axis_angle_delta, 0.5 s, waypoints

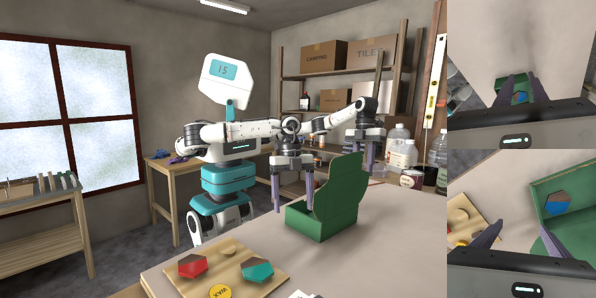R 571 -129 150, 19 -10 -98, 49 87 1, 98. L 610 221 203, 13 -21 -97, 99 -2 14, 38. Base. Camera 1022 -702 502, -80 55 -22, 57 82 -3

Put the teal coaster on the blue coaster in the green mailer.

right position: 4.4 -19.0 -2.9; rotation: -0.13 0.12 0.98 2.4
left position: 0.0 0.0 0.0; rotation: 0.99 -0.02 0.16 0.1
